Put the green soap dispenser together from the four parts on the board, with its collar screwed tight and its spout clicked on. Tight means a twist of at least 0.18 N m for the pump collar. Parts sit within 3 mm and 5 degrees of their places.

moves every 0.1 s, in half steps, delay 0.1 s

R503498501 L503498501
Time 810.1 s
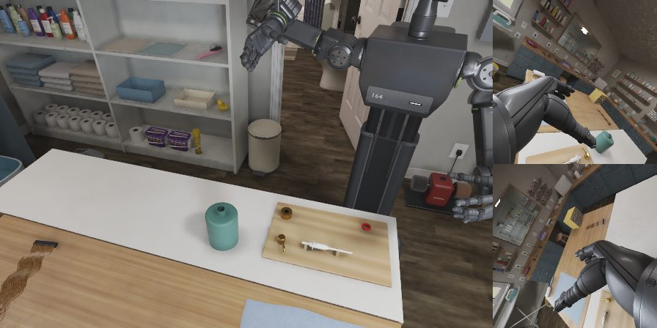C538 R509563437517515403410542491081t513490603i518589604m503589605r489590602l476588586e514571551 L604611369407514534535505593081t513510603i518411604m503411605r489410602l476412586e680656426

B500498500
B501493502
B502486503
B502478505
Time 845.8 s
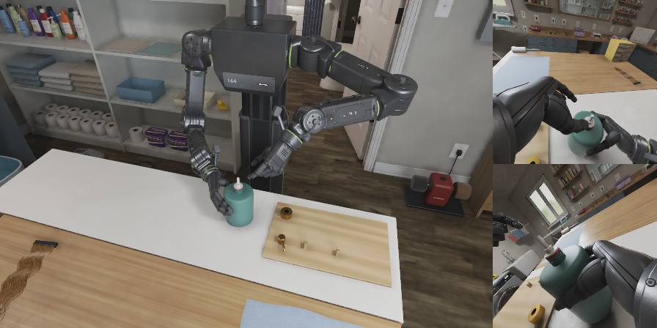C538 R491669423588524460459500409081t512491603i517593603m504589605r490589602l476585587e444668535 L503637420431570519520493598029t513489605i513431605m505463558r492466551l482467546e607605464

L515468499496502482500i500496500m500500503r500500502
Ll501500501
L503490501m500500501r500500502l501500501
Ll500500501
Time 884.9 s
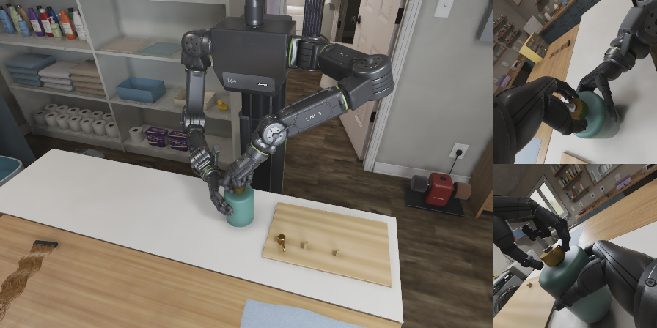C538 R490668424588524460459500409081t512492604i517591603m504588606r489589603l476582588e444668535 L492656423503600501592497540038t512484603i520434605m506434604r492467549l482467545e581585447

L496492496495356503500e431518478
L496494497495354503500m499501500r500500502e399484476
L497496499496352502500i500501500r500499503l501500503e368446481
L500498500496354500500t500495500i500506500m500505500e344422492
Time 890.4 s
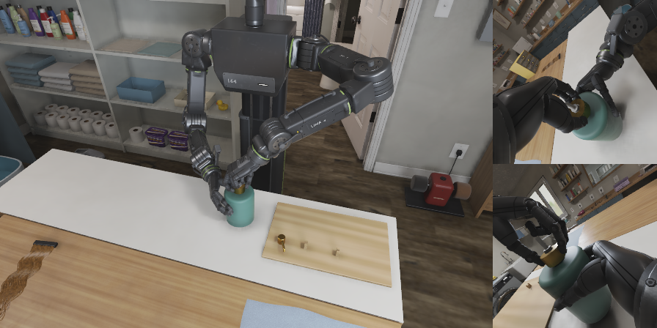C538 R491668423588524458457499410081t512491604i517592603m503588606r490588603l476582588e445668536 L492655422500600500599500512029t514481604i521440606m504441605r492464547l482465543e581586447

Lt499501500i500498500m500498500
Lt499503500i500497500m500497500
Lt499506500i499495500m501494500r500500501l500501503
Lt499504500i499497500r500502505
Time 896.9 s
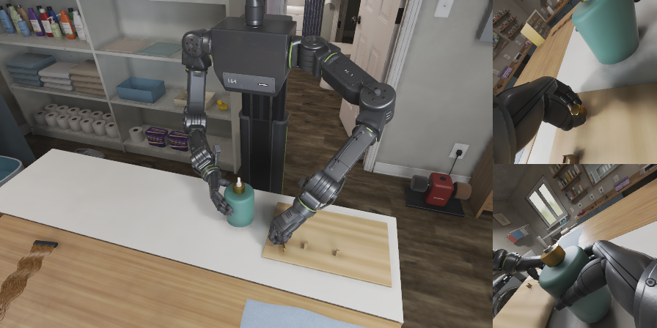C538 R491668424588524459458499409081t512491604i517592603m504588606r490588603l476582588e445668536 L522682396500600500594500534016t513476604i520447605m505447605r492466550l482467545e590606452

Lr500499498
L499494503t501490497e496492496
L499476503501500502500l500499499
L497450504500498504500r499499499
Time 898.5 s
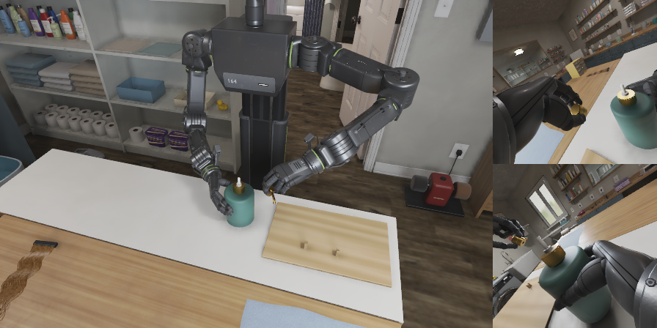C538 R491668424588524459458499409081t512491604i517592603m503588606r489588603l476582588e445668536 L512640405452587502577542549015t513476604i521448605m505447605r491464547l482465543e606598462

L443484553506480463500e440376469
L448494548506478457500e438418468
L448502544504474454500e433456464
L444506541502472454500e422466460
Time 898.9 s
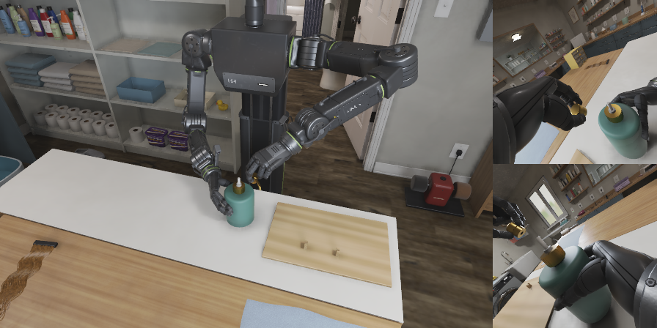C538 R491668424588524459458499409081t512491604i517592603m503588606r489588603l476582588e445668535 L502638414467594501577527558015t513476604i521448605m505447605r491464547l482465543e599580458

L447506537501474457500
L452508537501478462500
L461506530502482468500
Rt500533502i501487504m500488500r500494501 L471504523502488477500
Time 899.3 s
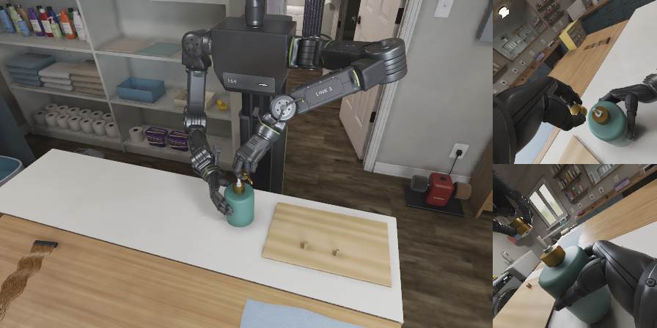C538 R491668424588524459458499409081t512491604i517592603m503588606r489588603l476582588e445668535 L495640420490599500572508569015t513475604i521448605m505447605r491464547l482465543e587575452

L483502515
hold
hold
L499500503499500498500
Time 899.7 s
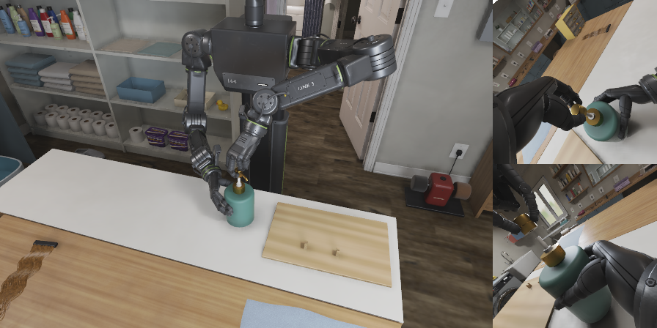C538 R491668424588524459458499409081t512492604i517592603m503588606r489589603l476582588e445668536 L492640423500600500569500573015t513475604i521448605m505447605r491464547l482465543e579572450

L499500503
hold
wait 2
L499504503
Rt499532502m501487501r501494501 L497510504
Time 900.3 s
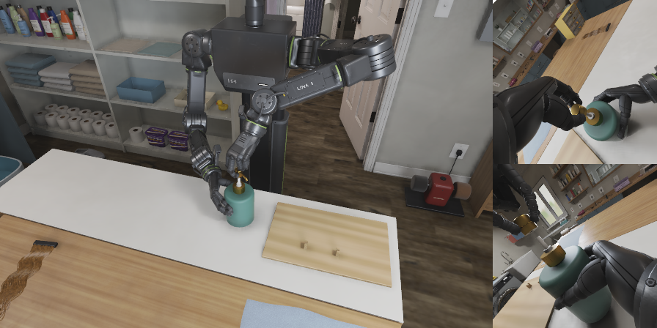C538 R491668424588524459457499409081t512492604i517592603m503588606r489589603l476582588e445668536 L492640423501600500569500573015t513475604i521448605m505447605r491464547l482465543e579572449

L499514503
L499512503500498500500
L499508503
L499506503
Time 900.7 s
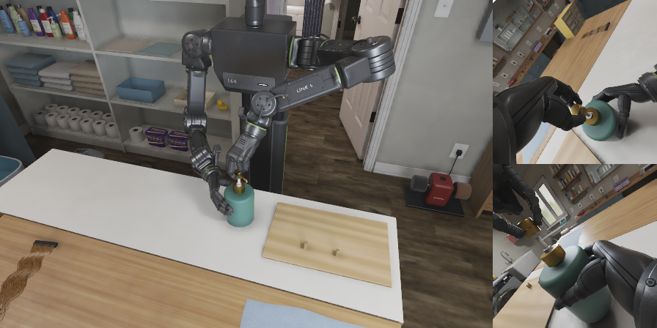C538 R491668424588524459457499409081t512492604i518592603m504588606r490589603l476582588e446668536 L492642423501600500569500573015t513475604i521448605m505447605r491464547l482465543e579573449

L499506503
L499506503
L499506503
hold
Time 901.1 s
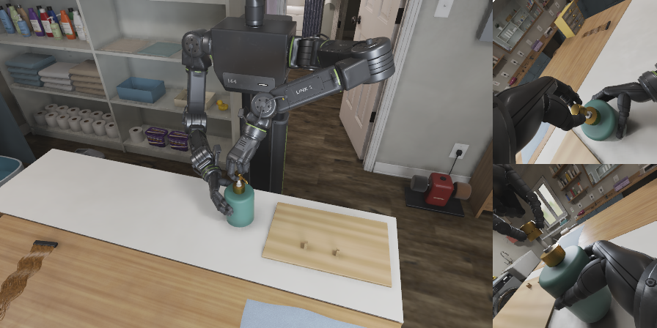C538 R491668424588524459457499410081t512492604i518592603m504588606r490589603l476582588e446668536 L492643423500600500568500573015t513475604i521448605m505447605r491464547l482465543e578574449

L499502503
hold
hold
L499504503
L499506503
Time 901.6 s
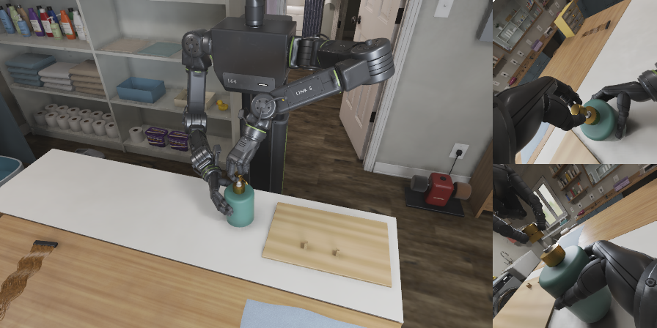C538 R491668424588524459457499410081t512492604i518592603m504588606r490589603l476582588e446668536 L492644423500600500568500573015t513475604i521448605m505447605r491464547l482465543e578574449

L499508503
L499508503
L499506503
L499506503
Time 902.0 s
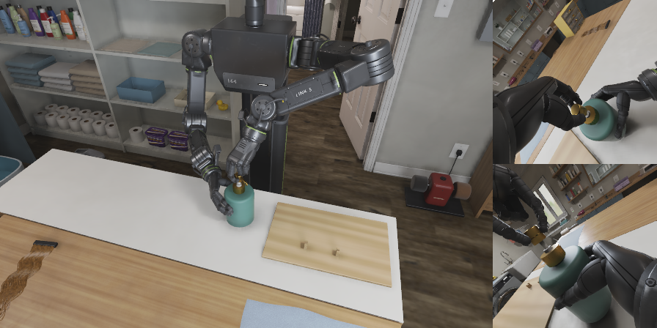C538 R491668424588524459457499410081t512492604i518592603m504588606r490589603l476582588e446668536 L492645423500600500568500573015t513475604i521448605m505447605r491464547l482465543e578575448

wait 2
L499502503
L499498503
L499496503
L499494503
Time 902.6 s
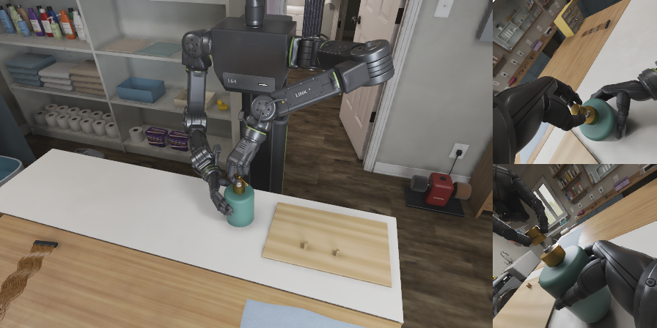C538 R491668424588524459457499409081t512492604i518592603m504588606r490589603l476582588e445668535 L492645423500600500568500573015t513475604i521448605m505447605r491464547l482465543e578575448

L499494503
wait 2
Rt499524503i500490503m500490501r500495501l501499501 L499498503500502500500t501492498i498505499m500504499
Rt500508502i500497501m500497500r500498500l500500501 L499500503t500497500i499502500m500501500
Rt500499500i500501500m500501500r500501500l500501500 Lt500501500i500499500m500499500
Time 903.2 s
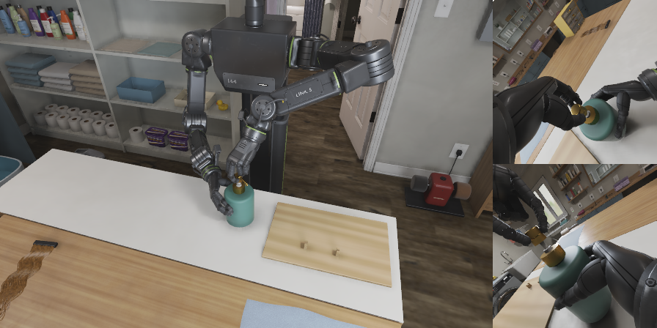C538 R491668424588524459458499409081t512492604i518591603m504588606r490589603l476583588e445668536 L492645423500600500568500573015t513475604i520448605m505447605r491464547l482465543e578575448

R496498502i500502499m500501499r500502499l500501499 L499496503t500501500
R483498511t501500500i500502499m500502499r500502499l500500499e472496503 L499482503t500502500i501498500m500498500
R467498519t501500500i500502498m500503498r500503498e448492508 L502464504501500502500t500502500i500497500m500497500
R452496526t500497499i500505497m500506497r500506497l499507496e435490517 L513446503501500511500t500505500i500493500m500494500r500501501l500500501
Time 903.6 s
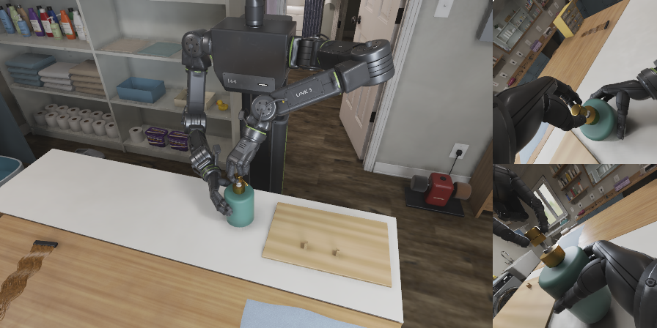C538 R490668424588524459458499409081t512489603i517593602m504590605r490590602l477581589e445668535 L492645423500600500569500573019t513478604i521446605m505445605r491464547l482465543e578575448

R441492529t500489494i500510493m500511493r500510494l498518488 L525438501503502521500t500509500i500489500m500490500
R428484535t502485491i500512491m500514491r500513492l498520485 L539442498504504531500i500491500r500500504l500502504
R419476540i500508495m500509494r500509494 L550450498503504538500r500501504l500501503e596518544
R416472542t500495496i500502498l500507494 L556460497505504542500i499498500r500501506l501501505
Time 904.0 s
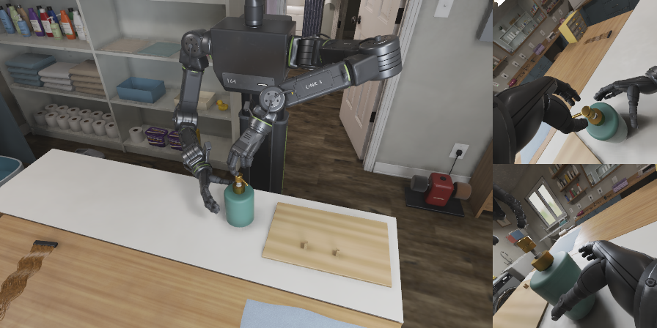C538 R481668428588524459458499409081t513479598i517602596m503601599r490600596l476594581e434667539 L494636423492600501569505572036t513485604i521436606m505436605r492465548l482466544e586573452

R419470540t500498499i500499501 L555466498503504543500
R435476535t498500499 L547470497504504540500r500500504l501501502
R452480526 L541476498503504534500r500500502l500500501
L530482498503502525500l500500501
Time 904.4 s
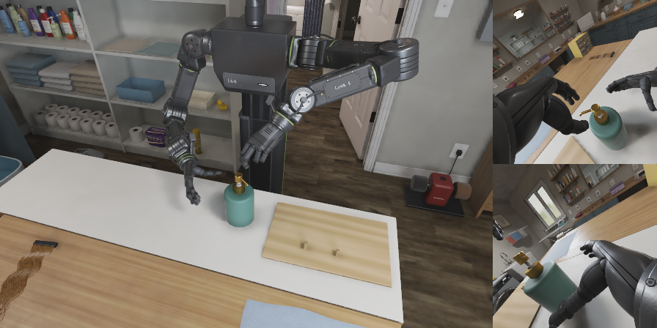C538 R469663434588524459458499409081t514474595i517604595m503605596r490605593l476600575e423663545 L502630422470595504568518571040t513487604i520435605m505435605r492466554l482467549e601578460

L522486500502502517500l500500501
L512492501501500511500
hold
hold
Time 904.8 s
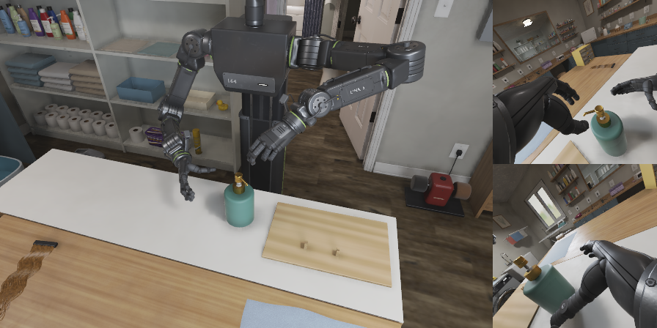C538 R466662435588524459458499409081t512474594i517604595m503605596r490605593l476601575e419662547 L506628421459591506566525570040t513487604i520435605m505435605r492466555l482467550e607581464

hold
hold
hold
L501498502
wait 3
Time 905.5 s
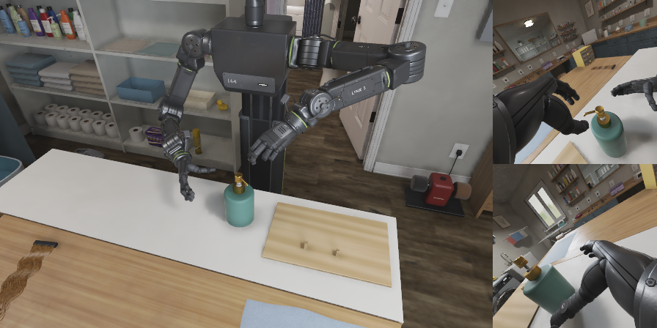C538 R466662435588524459458499409081t512474594i517604595m503605596r490605593l476601575e419662547 L506628421458591506566526570040t513487604i520435605m505435605r492466555l482467550e608581465

hold
hold
hold
hold
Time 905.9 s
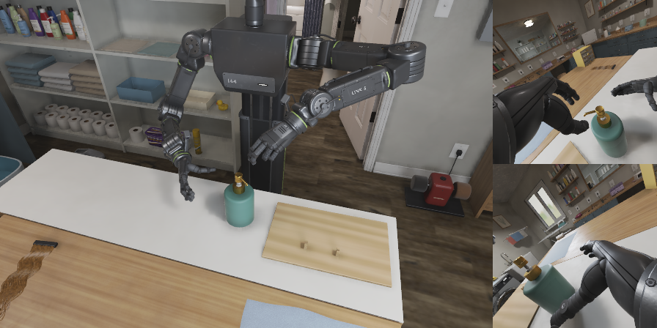C538 R466662435588524459458499409081t512474594i517604595m503605596r490605593l476601575e419662547 L506628421458591506566526570040t513487604i520435605m505435605r492466555l482467550e608581465

hold
hold
hold
hold
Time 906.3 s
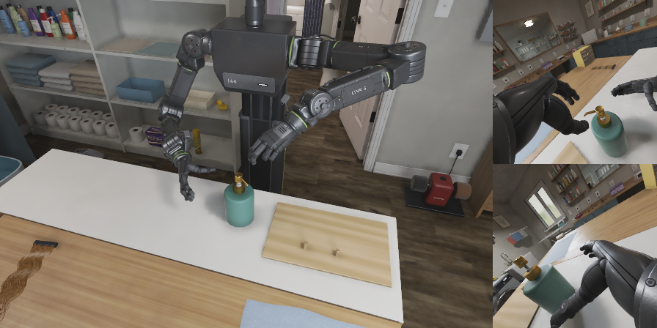C538 R466662435588524459458499409081t512474594i517604595m503605596r490605593l476601575e419662547 L506628421458591506566526570040t513487604i520435605m505435605r492466555l482467550e608581465

done
